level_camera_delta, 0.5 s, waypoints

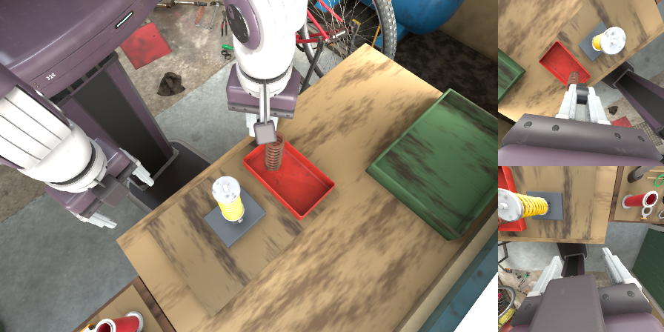R -222 435 141, 1 100 0, -58 1 -81, 79. L 8 409 258, -1 100 1, -98 -1 19, 20. Base. Camera 721, -3 91 41, 100 4 0

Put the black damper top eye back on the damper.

R439498488500500501500 L434522420500505500480 B500500500
